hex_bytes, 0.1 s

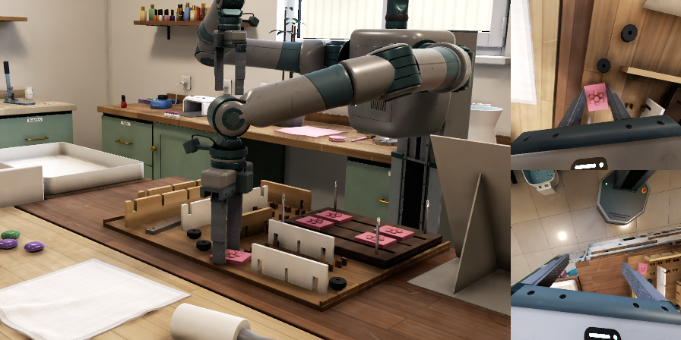R -74 151 1836, 0 100 0, 46 0 -89, 128. L -44 400 1123, 0 100 0, 40 0 92, 49. Base. Camera 425, 1 21 98, 100 -3 0

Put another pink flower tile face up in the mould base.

8008008008008008000007F9808766800800800B23800800800
